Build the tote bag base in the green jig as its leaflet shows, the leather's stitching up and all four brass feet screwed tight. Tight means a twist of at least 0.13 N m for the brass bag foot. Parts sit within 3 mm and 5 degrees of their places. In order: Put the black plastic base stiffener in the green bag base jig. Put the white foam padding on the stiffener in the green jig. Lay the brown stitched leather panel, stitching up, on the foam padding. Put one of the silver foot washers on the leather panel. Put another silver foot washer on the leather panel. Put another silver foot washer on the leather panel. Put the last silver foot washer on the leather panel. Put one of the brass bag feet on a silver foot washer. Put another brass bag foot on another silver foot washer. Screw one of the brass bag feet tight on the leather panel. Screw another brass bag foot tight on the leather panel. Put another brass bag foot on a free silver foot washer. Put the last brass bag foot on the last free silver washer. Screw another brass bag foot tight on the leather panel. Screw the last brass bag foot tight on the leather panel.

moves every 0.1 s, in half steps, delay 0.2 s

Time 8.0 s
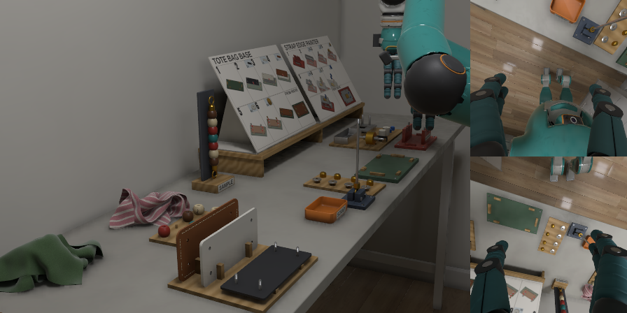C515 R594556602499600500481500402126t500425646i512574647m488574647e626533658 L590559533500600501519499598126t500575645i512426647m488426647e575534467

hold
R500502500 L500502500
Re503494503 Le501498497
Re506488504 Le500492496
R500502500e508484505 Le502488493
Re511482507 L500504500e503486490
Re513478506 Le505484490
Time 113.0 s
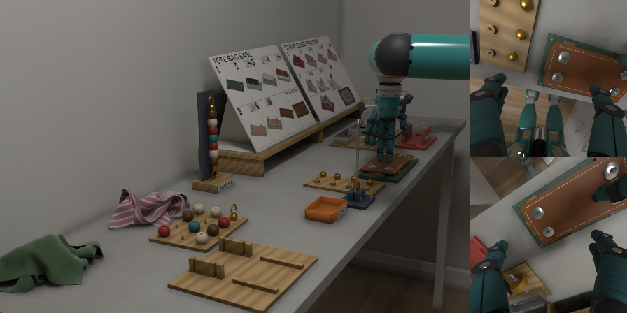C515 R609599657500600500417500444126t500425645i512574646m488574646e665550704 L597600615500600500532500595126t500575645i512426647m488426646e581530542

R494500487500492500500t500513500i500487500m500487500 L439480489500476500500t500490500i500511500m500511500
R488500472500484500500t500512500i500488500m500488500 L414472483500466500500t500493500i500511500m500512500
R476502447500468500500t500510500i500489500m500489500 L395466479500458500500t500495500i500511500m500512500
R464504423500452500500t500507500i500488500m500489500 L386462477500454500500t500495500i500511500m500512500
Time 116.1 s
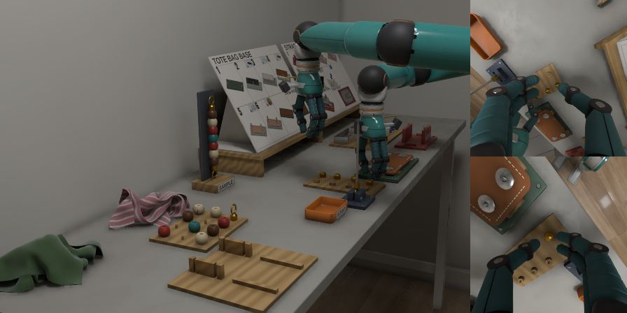C515 R582610601500600500532500405025t500478646i512520647m488520647e628555659 L543581605500600500459500591030t500524645i512477646m488477646e581524540

R500512500
hold
hold
Rt500505500i500495500m500495500
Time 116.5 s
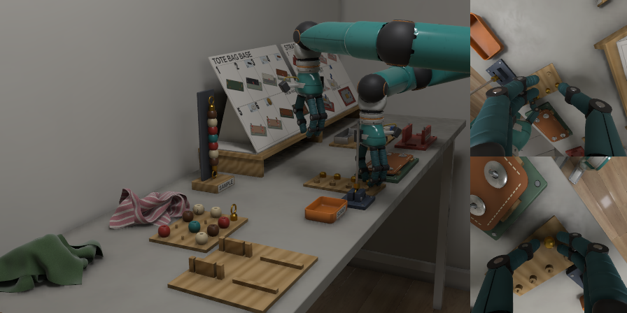C515 R582614601500600500533500405026t500478646i512521647m488521647e628556659 L543581605500600500459500591030t500524645i512477646m488477646e581524540

Rt500506500i500494500m500494500
Rt500506500i500494500m500494500
Rt500506500i500494500m500494500
Rt500506500i500494500m500494500
Rt500506500i500494500m500494500
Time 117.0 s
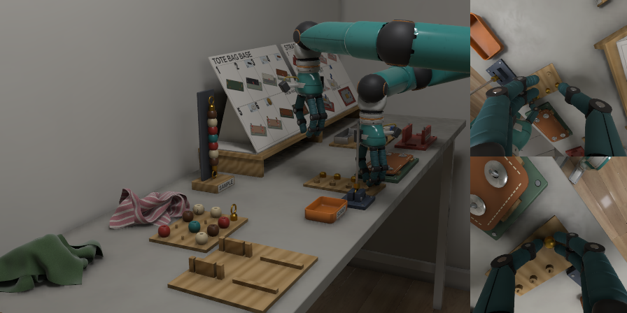C515 R582614601500600500533500405014t500484646i512515647m488515647e628556659 L543581605500600500459500591030t500524645i512477646m488477646e581524540

Rt500502499i500498499m500498499
Rt500505497i500497498m500495497
Rt500507496i500496497m500494497
Rt500507497i500496498
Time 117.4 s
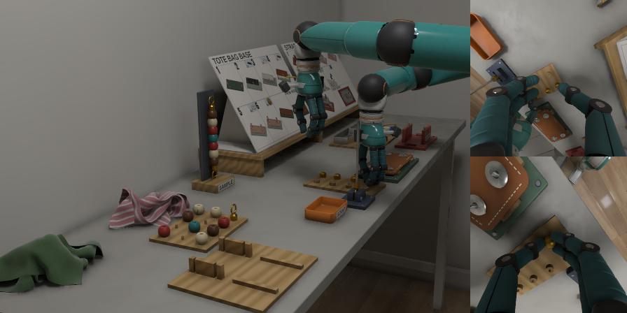C515 R582614601500600500533500405009t500486646i512512647m488513648e628556659 L543581605500600500459500591030t500524645i512477646m488477646e581524540

hold
hold
R500490500
R500476500 L501502502
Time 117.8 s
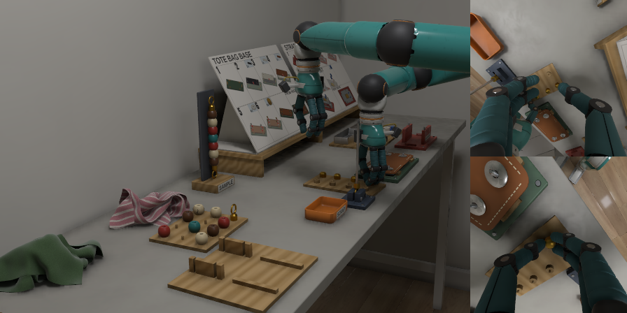C515 R582614601500600500533500405008t500487645i512511646m488513647e628556659 L543581605500600500459500591030t500524645i512477646m488477646e581524540

R502466503500494500500 L504512507500506500500t500496499i500503499m500502499
R509462511500486500500 L511528517500516500500t500498500i500502500m500502500
R525460532500474500500 L522552531502530499500t500497500i500502500m500502500
R541462555500460500500e522474566 L532574544502542499500t500501501i500500501
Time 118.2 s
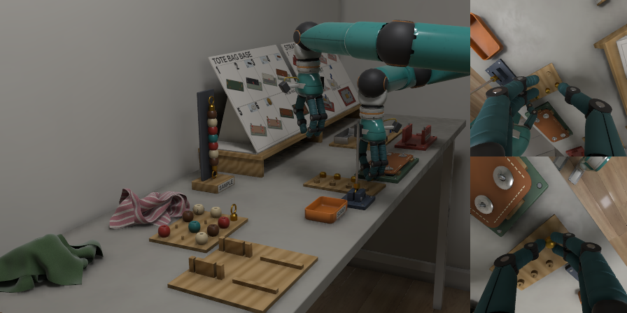C515 R583609601500600500536500407008t500487645i512511646m488513647e628553661 L544583606500600500462500592027t500522645i512478646m488478646e581525541

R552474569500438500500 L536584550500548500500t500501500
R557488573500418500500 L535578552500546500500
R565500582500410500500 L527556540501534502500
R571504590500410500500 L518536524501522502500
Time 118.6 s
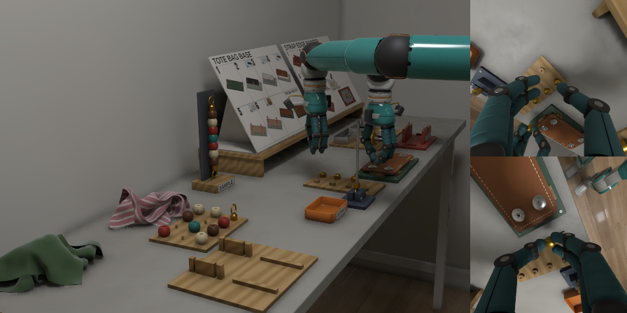C515 R592602613499600500567501426008t500487645i512511646m488513647e635549677 L551599615500600500492500600026t500522645i512479647m488479646e583535549

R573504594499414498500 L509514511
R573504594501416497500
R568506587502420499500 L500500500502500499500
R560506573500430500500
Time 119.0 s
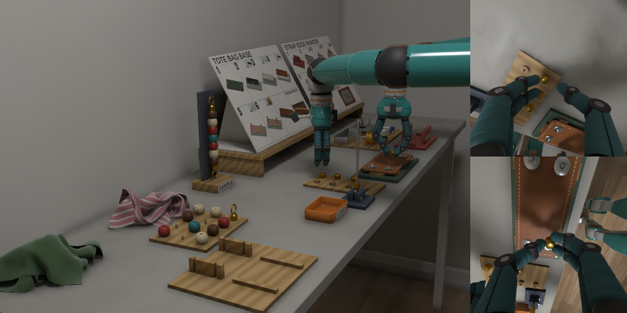C515 R608603633499600500599501483008t500487645i512511646m488513647e652547696 L554605620500600500506500600026t500522645i512479647m488479646e584537551

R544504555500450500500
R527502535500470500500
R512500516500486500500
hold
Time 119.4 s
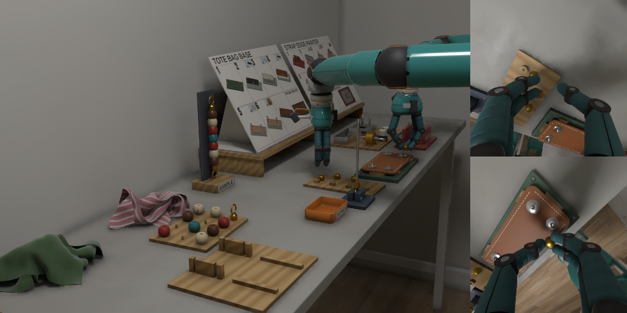C515 R620604647499600500596501528008t500487645i512511646m488513647e667543706 L554605620500600501506499600026t500522645i512479647m488479646e584537551

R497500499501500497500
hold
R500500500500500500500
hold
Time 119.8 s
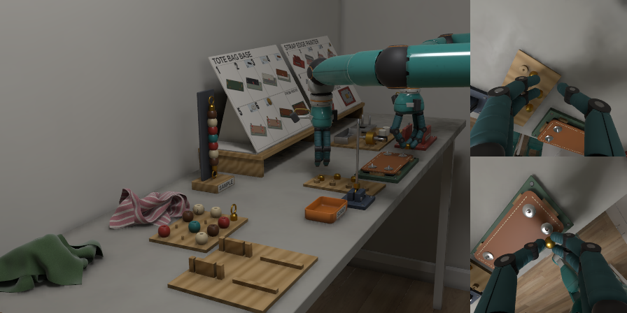C515 R620604648500600500595500532008t500487645i512511646m488513647e667543706 L554605620500600501506499600026t500522645i512479647m488479646e584537551

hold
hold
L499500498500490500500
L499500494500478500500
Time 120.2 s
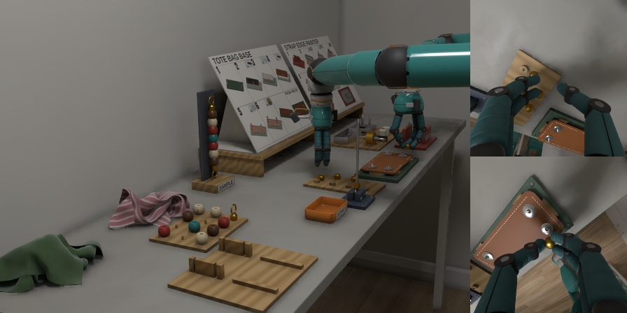C515 R620604648500600500595500532008t500487645i512511646m488513647e667543706 L554605620500600501506499600026t500522645i512479647m488479646e584537551

L498500489498458501500
L498500485498438501500
L497500480500424500500
L496502479499416498500
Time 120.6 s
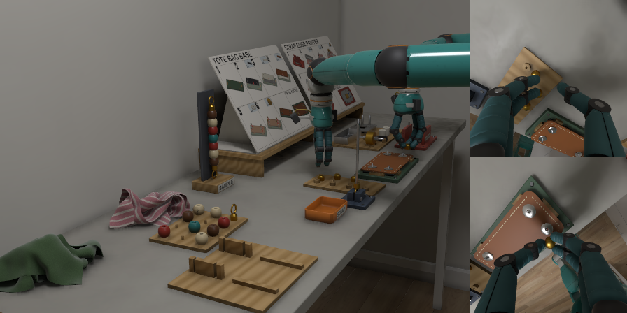C515 R620604648500600500595500532008t500487645i512511646m488513647e667543706 L554605618500600500482500598026t500522645i512479647m488479646e583537549

L497502480499418498500
L497500483500428500500e496490486
L497500488500448500500
L497498492500468500500
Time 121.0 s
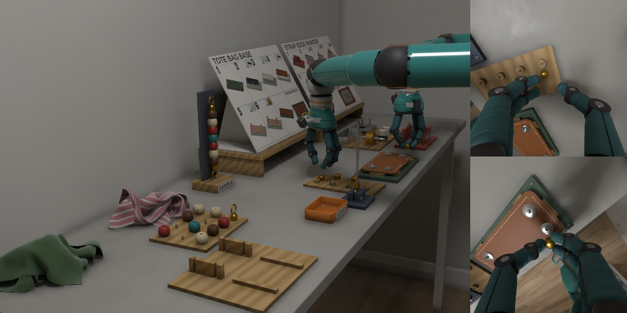C515 R620604648500600500595500532008t500487645i512511646m488513647e667543706 L553606614500600500430500572026t500522645i512479647m488479646e582536545

L500502496500484500500
hold
hold
hold
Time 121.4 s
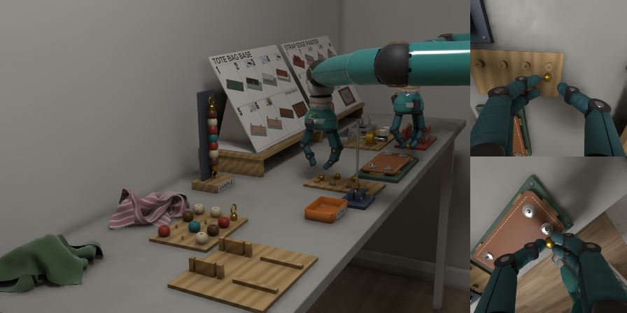C515 R620604648500600500595500532008t500487645i512511646m488513647e667543706 L553606612500600500417500555026t500522645i512479647m488479646e582535544

hold
L500512500500506500500
L500526500499512498500
L500532500499510498500
L500528500
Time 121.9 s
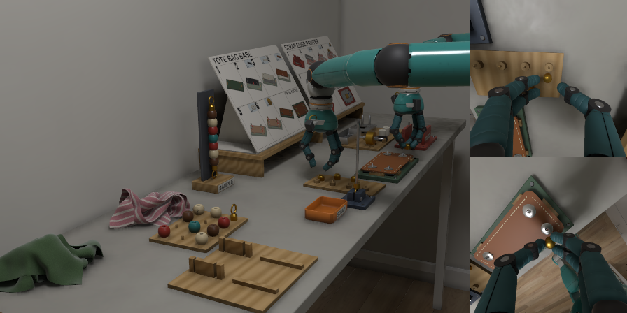C515 R620604648500600500595500532008t500487645i512511646m488513647e667543706 L553608612500600500419501559026t500522645i512479647m488479646e582537544

L502528499
L500524500
Ri500497500m500493498 L500514500
hold
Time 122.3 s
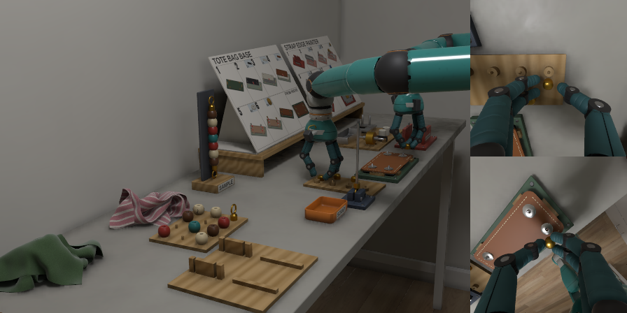C515 R620604648500600500595500532008t500487645i512511646m488513647e667543706 L553614612501600500420501560026t500522645i512479647m488479646e582540545

Lt500496500i500505499m500503500
Li500506500m500504500
Lt500496500
Lt500496500i500505500m500504500
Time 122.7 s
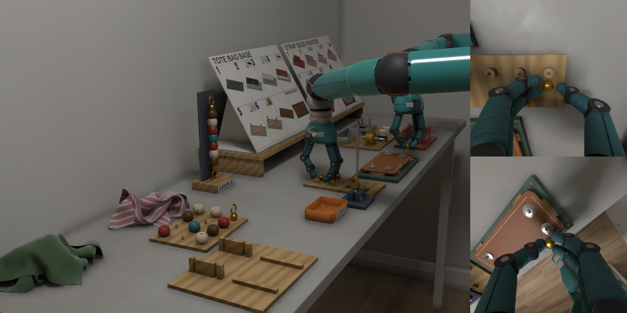C515 R620604648500600500595500532008t500487645i512511647m488512647e667543706 L553614612500600500420500560021t500520645i512482647m488481646e583540545

Lt500495500i500505500m500504500
Li500505500m500504500
Lt500495500i500505500m500504500
Lt500500501i500501500m500504500
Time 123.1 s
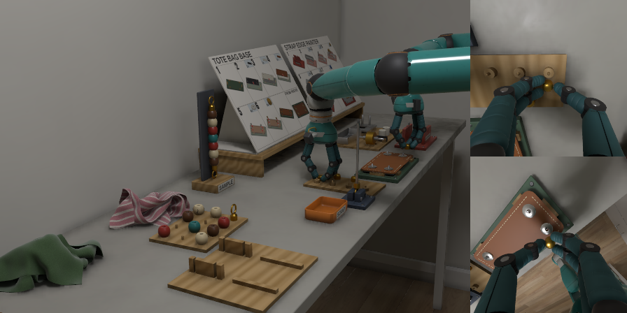C515 R620604648500600500595500532008t500487645i512511647m488512647e667543706 L553614613500600500420500560012t500516645i512487647m488486646e582540545

Lt500501500m500504501
Lt500497499i500503499m500501500
Lt500493497i500506498m500503498
Lm500502498
Lm500503498
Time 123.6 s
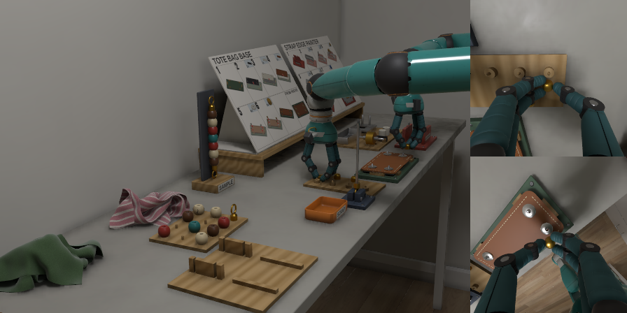C515 R620604648500600500595500532008t500487645i512511647m488512647e667543706 L553614612500600500420500560010t500515646i512488647m488488647e582540545

hold
hold
R498500501500494500500 L500490500
R498498501500490500500 L500476500
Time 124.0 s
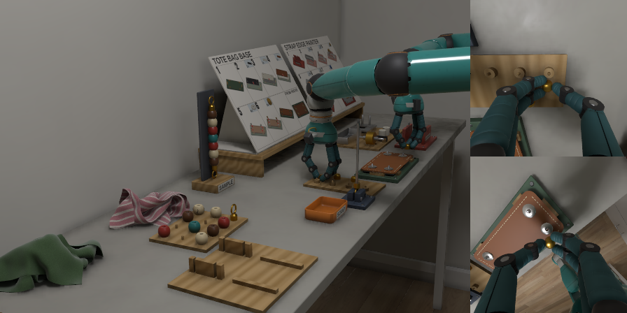C515 R620604648500600500595500532008t500487645i512511647m488512647e667543706 L553614612500600500420501560008t500514645i512489647m488488646e582540545

L505462504501492502500
L516458507500480500500
L541458517500462500500
L566462530500442500500
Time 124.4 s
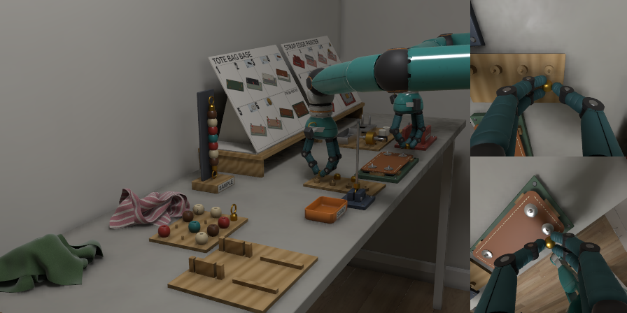C515 R620603648500600500593500536008t500487645i512511647m488512647e667543706 L554609613500600500417500557008t500514645i512489647m488488646e582536544

L584478540500424500500
L593494543500412500500
L595506542499412498500
L595508542499416498500
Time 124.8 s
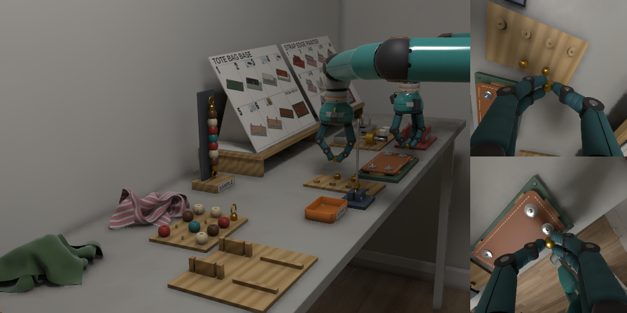C515 R620603648500600500593500536008t500487645i512511647m488512647e667543706 L569602620500600500401499513008t500514645i512489647m488488646e583532547

L578506534500434500500
L550504523500458500500
L524502511500478500500
hold
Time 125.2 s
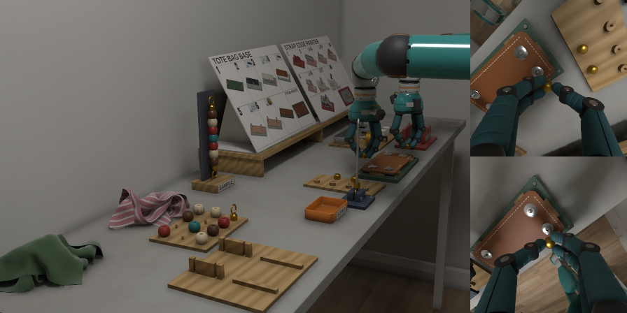C515 R620603648500600500593500536008t500487645i512511647m488512647e667543706 L587604628499600500408499460008t500514645i512489647m488488646e585532554

Rt500506498i500496498
hold
hold
hold
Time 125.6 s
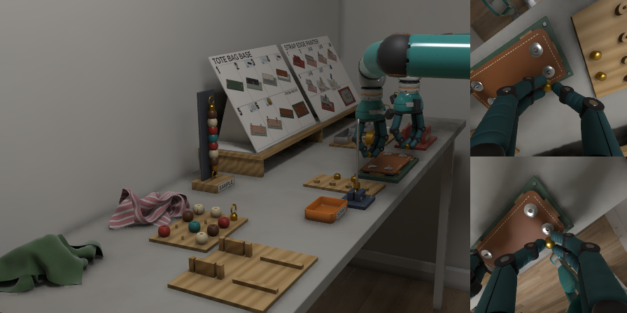C515 R620603648500600500593500536008t500487646i512511647m488512647e667543706 L589604629499600500411499454008t500514645i512489647m488488646e586532554

hold
R496508505 L503506493
R491514513 L507510484501500497500
R491516513 L507514484
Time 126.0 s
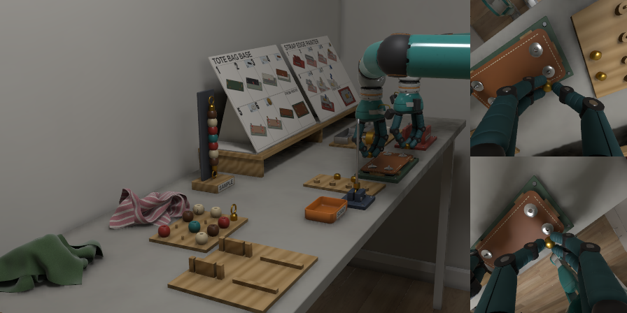C515 R620603648500600500593500536008t500486646i512510647m488512647e667543706 L589604628499600500411499454008t500514645i512489647m488488646e585532554

R492514510 L504514488
R496514505 L503514493
R498512501 L501512497
R500512500 L502510499
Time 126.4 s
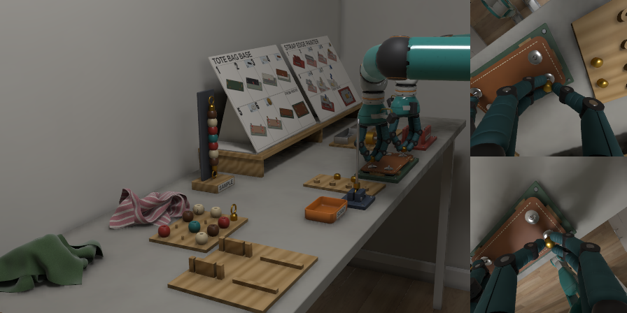C515 R618607651500600500593500536008t500486646i512510647m488512647e668545706 L590607625500600500411501454008t500514645i512489647m488488646e584533551

R500510500 L500508500
R500506500 L500506500
hold
hold
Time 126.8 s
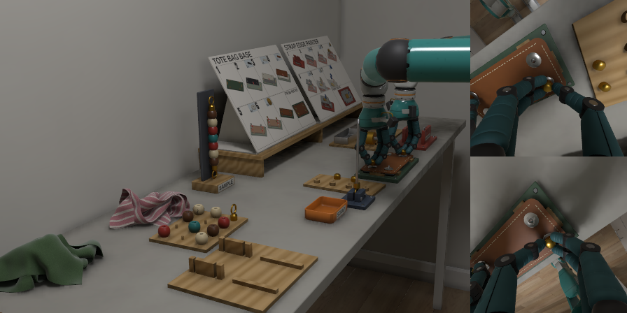C515 R618609651500600500593500536007t500487646i512511647m488512647e668545706 L590609625500600500411500454008t500514645i512489647m488488646e584534552

R500504500502546499500t500507498m500492497 L501500502500546500500t500494498i500505498m500505498
R500502500502592499500t500510496i500493497m500490495 L501500502500594500500t500490496i500508497m500508497
R500502500500610500500t500511496i500492497m500489495e501504502 L501500502500610500500
R501502502500614500500 L501500502502612499500t500489496
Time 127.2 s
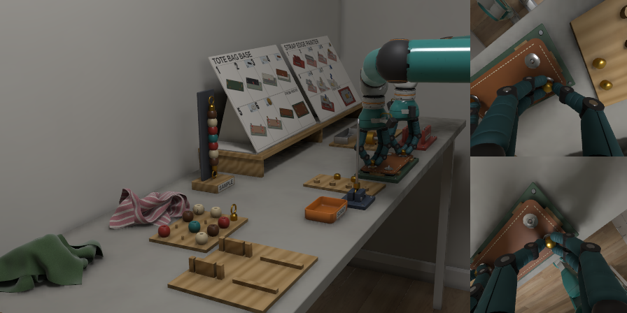C515 R618609651500600501599500514007t500487646i512511647m488512647e668546706 L590609625500600500403500476008t500514645i512490646m488488646e584535552

R500502500499612498500 L501500502502612499500
R500502500499614498500 L501500502502612499500e501496502
R502502499500614500500 L501500502500612500500
R502502499500612500500 L503500501501612502500
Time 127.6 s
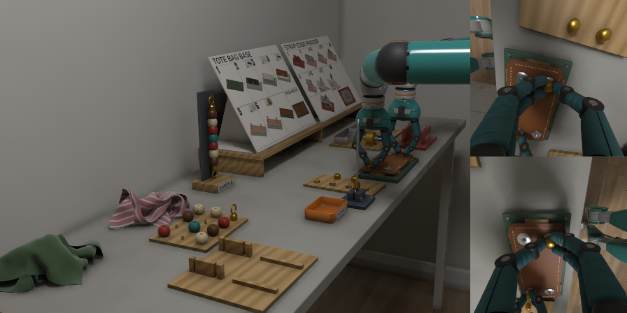C515 R618609652500600500577500436006t500488645i512511646m488512647e669548706 L590609626501600500417501556007t500514645i512490646m488489645e584535552

R500502500499614498500 L503500501503612501500
R499502498499614498500 L503500501502612499500
R499502498502614499500 L503502501500612500500
R499502498500614500500 L503502501500614500500
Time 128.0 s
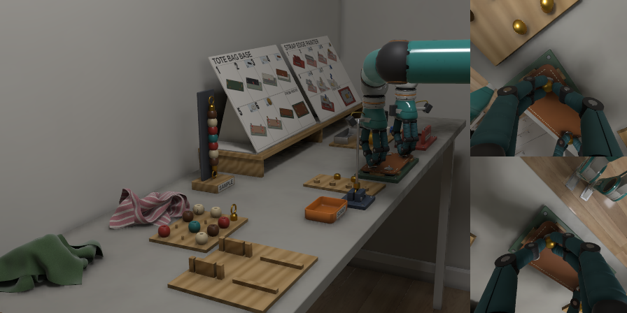C515 R619609652500600500504500400006t500487646i512510646m488512646e669550706 L590609626500600500486500599007t500513645i512490646m488489646e584535552

R499502498500612500500e502508499 L503502501500612500500
R499502498500614500500 L502502499502612499500
R499502498500614500500 L502502499502612499500
R499502498500614500500 L502502499500612500500
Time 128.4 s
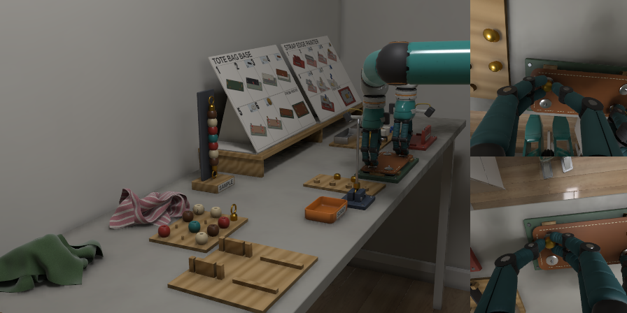C515 R619609651500600501428500430006t500487646i512510646m488511646e670552705 L591609626500600500565500576007t500513645i512490647m488488646e584536552

R500502500499614498500 L502502499500612500500
R500502500499606498500t500509496i500495498m500493497 L501502497500606500500t500493497i500507497m500506498
R497500499500568500500t500503499i500498499m500498499 L499500498500566500500t500498499i500502499m500502499
R498500501502526499500t500499500i500501500m500501500 L499498498502524499500t500501500i500499500m500499500
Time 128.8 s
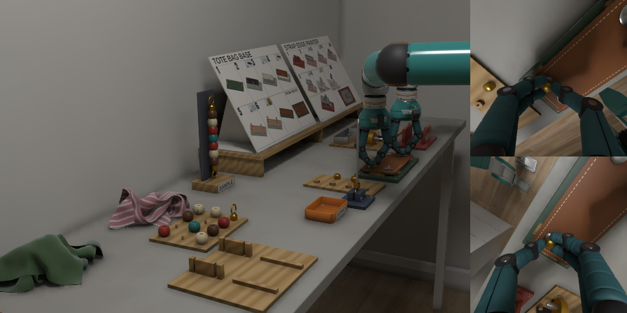C515 R619609651500600500400500506006t500487646i512510646m488512646e670556705 L591609626500600500600500504007t500513645i512489647m488488646e584536552

R498502501499506491500t500498500i500502500m500502500 L497500499499504491500t500502500i500498500m500498500
R498506501497500483500t500497500i500503500m500503500 L498504501497500483500t500503500i500497500m500497500
R498510501495500484500t500496500i500504500m500504500 L497510502497500483500t500504500i500496500m500496500
R498510501496500486500t500492499i500511500m500508500 L498512501499500487500t500508500i500490500m500492500
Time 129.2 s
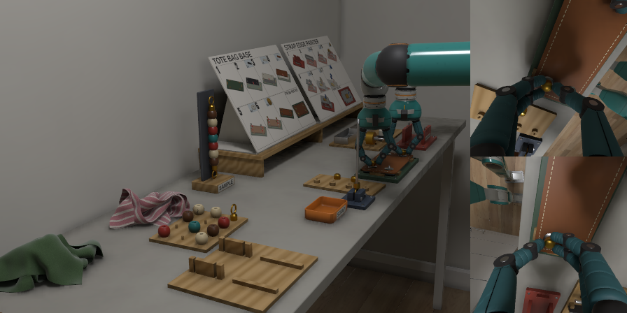C515 R619609651504600499404504526011t500484646i512512646m488514646e668557704 L591609625505600499599495484011t500515645i512487647m488486646e584538552

R500506500t500494499 L500508500500498493500t500506500i500492500m500494500
Ri500510501m500507501 Li500492500m500495501
R500506500t500499500i500508501m500507501 Li500493501
Ri500508502m500508502 Li500493501m500496502
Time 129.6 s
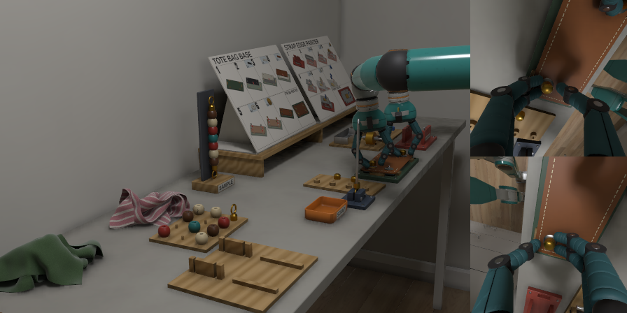C515 R619610651512599497404513526023t500477645i512518645m488517645e667557703 L591610625513599498598487484023t500522645i512482646m488481645e585540552

Ri500508502 Lm500495502
Rm500508502 Li500494502
R498504501i500508503m500508503 Lm500494502
R498498501503500512500i500508503m500509503 L500498500501500513500
R501492502506492525500t500503500i500503502m500503502 L500492500501492525500t500498500i500499502m500498502
